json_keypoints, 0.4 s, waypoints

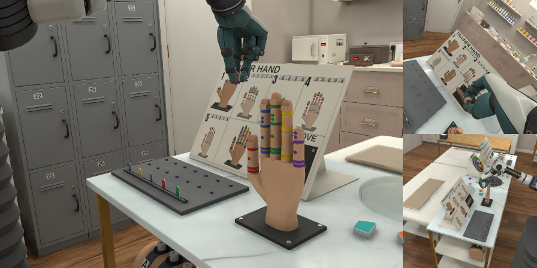R 494 -481 263, 3 6 -100, 93 35 5, 8, tips 14 36 124, 24 59 126, 6 58 125, -10 43 56, -22 41 51. Base. Camera -3 -1021 331, 58 78 -24, 79 -61 -5
{"arm": {"points": [490.7, -487.7, 383.1, 481.6, -485.6, 262.7, 507.4, -475.9, 264.1], "thumb": [14.4, 35.8, 124.3], "index": [23.8, 58.6, 125.7], "middle": [6.4, 58.2, 124.8], "ring": [-10.0, 43.3, 55.9], "little": [-21.8, 41.4, 51.0]}, "base": [0.0, 0.0, 0.000]}

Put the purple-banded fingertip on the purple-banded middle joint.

{"arm": {"points": [476.2, -607.0, 400.0, 474.2, -601.5, 279.7, 494.1, -601.9, 281.0], "thumb": [15.5, 49.8, 119.3], "index": [21.8, 49.4, 122.6], "middle": [6.0, 53.1, 122.4], "ring": [-10.3, 42.7, 56.1], "little": [-21.4, 41.4, 51.0]}}
